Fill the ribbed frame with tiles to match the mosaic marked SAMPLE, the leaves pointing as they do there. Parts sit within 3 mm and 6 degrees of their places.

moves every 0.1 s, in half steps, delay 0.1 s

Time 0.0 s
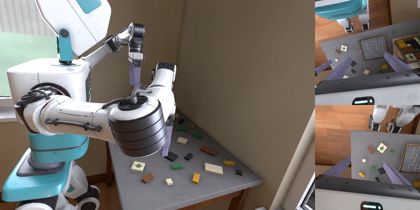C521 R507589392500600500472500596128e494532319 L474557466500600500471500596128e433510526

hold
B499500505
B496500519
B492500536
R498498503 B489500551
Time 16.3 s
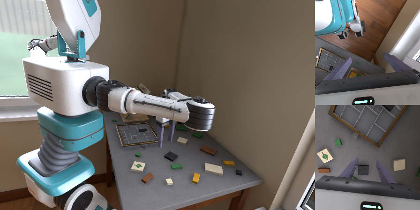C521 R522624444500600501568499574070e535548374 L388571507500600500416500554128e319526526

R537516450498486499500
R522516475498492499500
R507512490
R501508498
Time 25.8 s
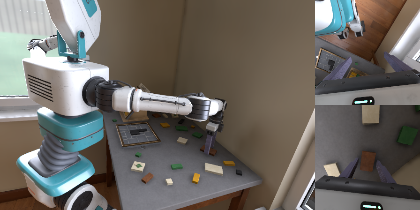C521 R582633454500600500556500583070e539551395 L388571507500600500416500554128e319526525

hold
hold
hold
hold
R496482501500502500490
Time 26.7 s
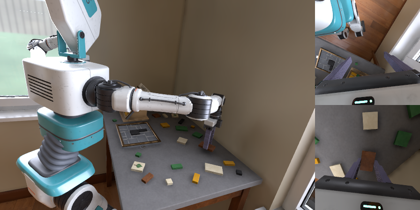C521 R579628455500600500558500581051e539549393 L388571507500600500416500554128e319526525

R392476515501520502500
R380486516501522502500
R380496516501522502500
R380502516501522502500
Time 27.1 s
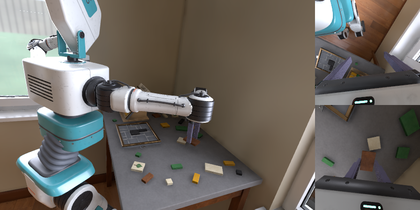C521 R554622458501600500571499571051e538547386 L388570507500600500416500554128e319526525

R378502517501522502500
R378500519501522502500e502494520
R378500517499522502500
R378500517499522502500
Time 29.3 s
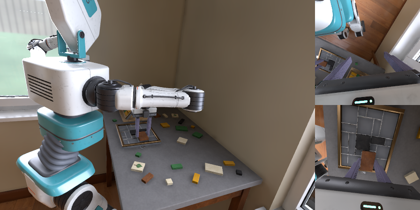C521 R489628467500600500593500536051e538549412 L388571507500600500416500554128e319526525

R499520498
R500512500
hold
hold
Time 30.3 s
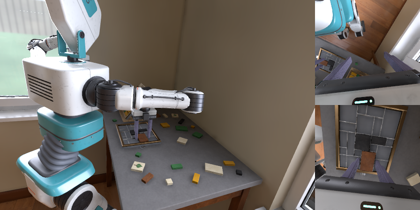C521 R489631467500600500593500536060e538551412 L388571507500600500416500554128e319526525

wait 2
R503482497
R509466495500498500510
R523470487500492500500
R541482476500486500500
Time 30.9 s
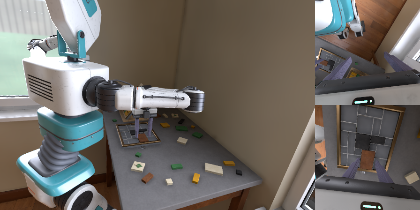C521 R490627467500600500593500536060e538549410 L388571507500600500416500554128e319526525

R568492462500480500500
R591498449500474500500
R600500444500470500500
R600500444500468500500
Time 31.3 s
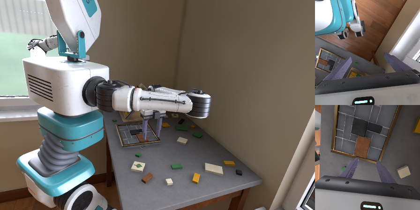C521 R501624460500600500588500548070e539548392 L388571507500600500416500554128e319526525

R600500444499468498500
R600500442498468499500
R600500442498468499500
R600500442499468498500
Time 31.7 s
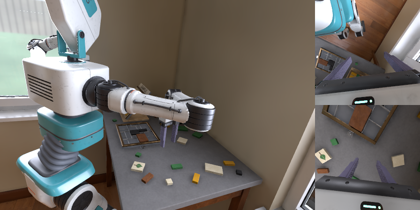C521 R526624446499600500572500569070e534549371 L388571507500600500416500554128e319526525

R600500442499468498500
R600500444499468498500
R600500444499468498500
R598500444498468499500
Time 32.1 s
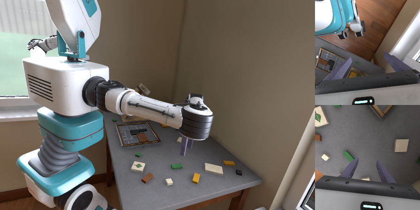C521 R546624434499600500556500583070e529549361 L388570507500600500416500554128e319526525

R598500444498468499500
R596502445499470498500
R575508457499476498500
R550514473499484498500
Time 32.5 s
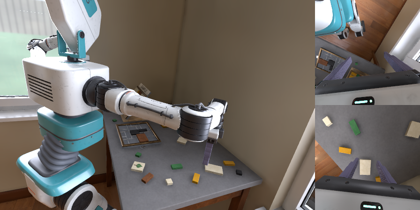C521 R571624420499600500532500595070e528549359 L388571507500600500416500554128e319526525

R528516488499492498500
R509514495499496498500
R502508499
hold
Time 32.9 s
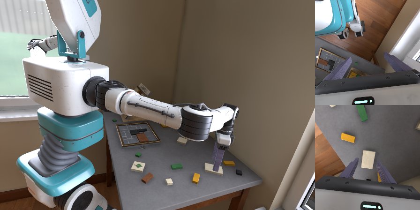C521 R578627416499600500525500597070e529549360 L388571507500600500416500554128e319526525

hold
hold
R499512502
R499524504
R501526504
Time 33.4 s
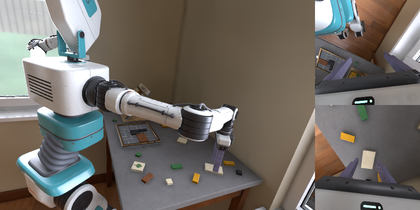C521 R578629416500600500524500597070e529549360 L388570507500600500416500554128e319526525

R501518502
R500510500
hold
hold
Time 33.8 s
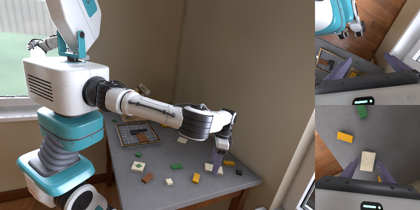C521 R578633417500600500524500597070e530549361 L388570507500600500416500554128e319526525

R500498500500500500472
hold
R500500500
hold
hold
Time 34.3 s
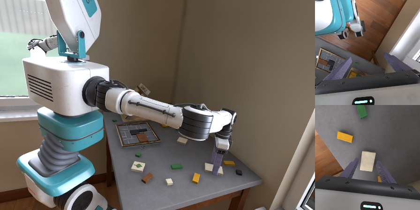C521 R578633417500600500524500597063e530549361 L388571507500600500416500554128e319526525

hold
hold
hold
R497484503
R492466507500502500500
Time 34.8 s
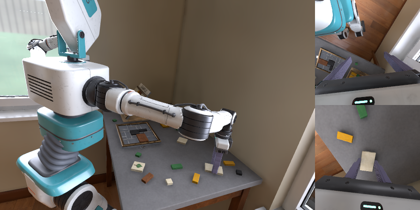C521 R578633417500600500524500597051e530549361 L388571507500600500416500554128e319526525

R481458520500506500500
R463462538500512500500
R441468561500518500500
R421476579500524500500
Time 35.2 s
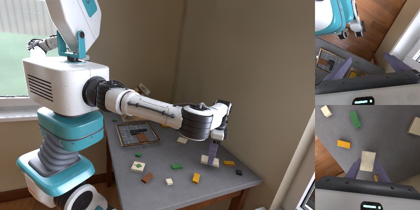C521 R571624423501600500531500595051e530549361 L388570507500600500416500554128e319526525

R413486588501528502500
R409496589501528502500
R409500589501528502500
R411500588501528502500e523500566
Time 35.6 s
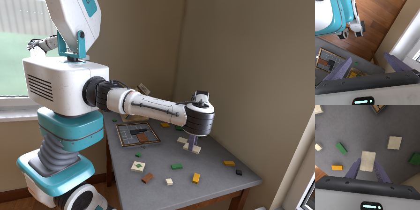C521 R552622442501600499550500587051e533549369 L388570507500600500416500554128e319526525

R414500590502528501500e522500575
R414500590502528499500e518502584
R411500588500528500500e515504587
R411498588502528501500e508502598
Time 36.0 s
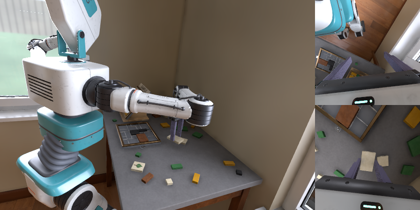C521 R532622462501600499567500574051e538550385 L388570507500600500416500554128e319526525

R411500588502528501500e501504598
R413500588502528501500e493506604
R413500588500528500500e485504606
R411498588500528500500e474502612
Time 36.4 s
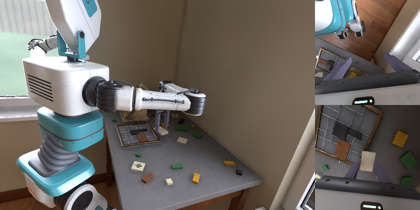C521 R513622482500600500581500558051e538551408 L388571507500600500416500554128e319526525

R411498588502528499500
R416500583502526501500
R434508565502522501500
R455516544502514499500
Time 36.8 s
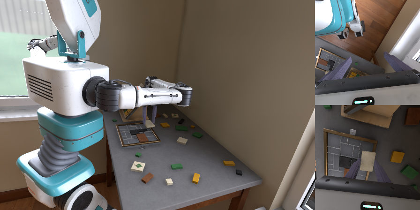C521 R494622501500600499591500541051e530552433 L388571507500600500416500554128e319526525

R478514523502506499500
R492508509
R501506502501502502500
R502504499
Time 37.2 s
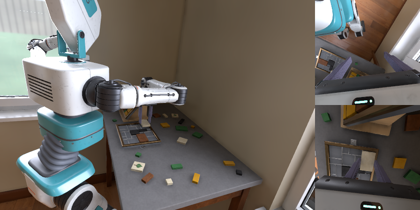C521 R489625505500600500593500536051e526554440 L388571507500600500416500554128e319526525

R500502500500500500500
hold
hold
hold
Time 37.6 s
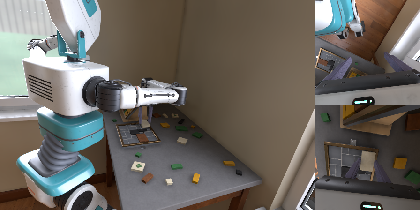C521 R489626505500600500593500536051e526554440 L388571507500600500416500554128e319526525

R499508498
R499516498
R500520500
R500518500
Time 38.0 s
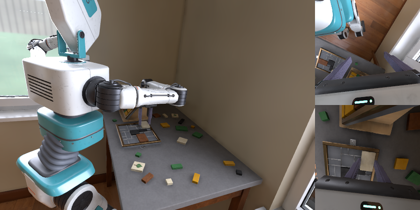C521 R489628505500600500593500536051e526555440 L388571507500600500416500554128e319526525

R500512500
hold
hold
R500502500500500500510
R500500500500500500509
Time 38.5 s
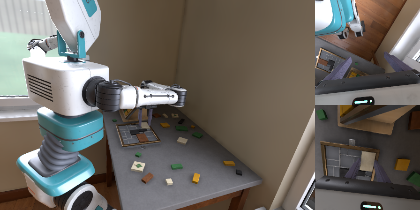C521 R489630505500600500593500536051e526556440 L388571507500600500416500554128e319526525

hold
hold
hold
hold
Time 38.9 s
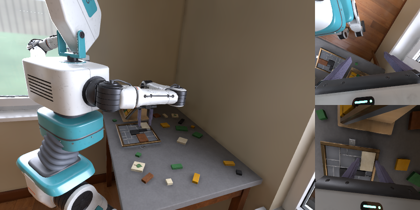C521 R489630505500600499593500536061e526556440 L388571507500600500416500554128e319526525

hold
hold
R503482497
R508468493500500500481
R522472483500504500500
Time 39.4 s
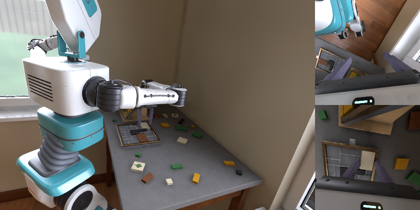C521 R490627505500600500593500536060e526555440 L388571507500600500416500554128e319526525

R539484470500506500500
R567492449500510500500
R587498433500514500500
R595502425500516500500
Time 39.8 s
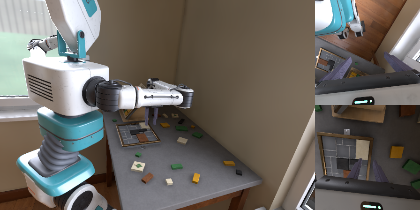C521 R501624496500600500595500530041e532553431 L388571507500600500416500554128e319526525

R597502424500516500500
R595500427498516501500e520490405
R595500427498516501500e512490411
R597500426498518499500e507490415
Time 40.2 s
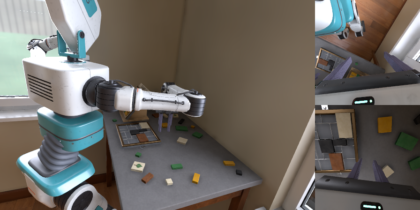C521 R523624479500600500598500518041e538552408 L388570507500600500416500554128e319526525

R597500426499518498500
R595500427500516500500
R595500425498516501500
R597500426498516499500
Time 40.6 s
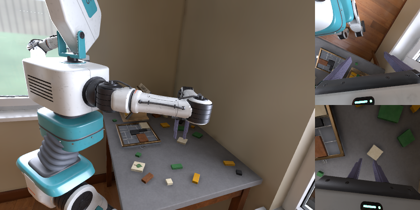C521 R544624462500600500600500505041e538551390 L388570507500600500416500554128e319526525

R597500426499516498500
R595500427500516500500
R595500427500516500500
R597500426499516498500
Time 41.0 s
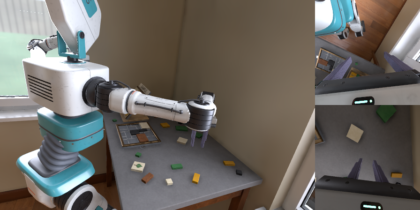C521 R566624446499600500600501492041e536551378 L388570507500600500416500554128e319526525

R597500426499516498500
R595500427499516498500
R595500427499516498500e504494507
R595500427498516499500
